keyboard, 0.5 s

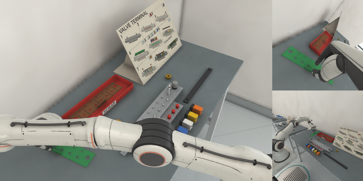R -324 814 567, 2 100 5, 46 -5 89, 6, tips 21 47 176, 22 86 178, 9 62 106, -14 57 94, -31 56 84. Base. Camera 1695, -1 69 72, 100 1 0

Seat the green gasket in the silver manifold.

> a4 f34 s2
